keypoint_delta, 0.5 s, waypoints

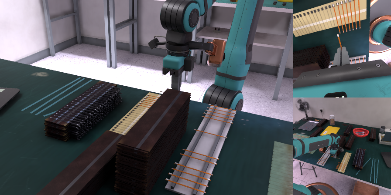R 92 392 781, 1 100 -1, 42 0 91, 2. Camera 470, 1 47 88, 100 -1 0

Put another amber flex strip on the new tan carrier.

R428556522499500506495500498
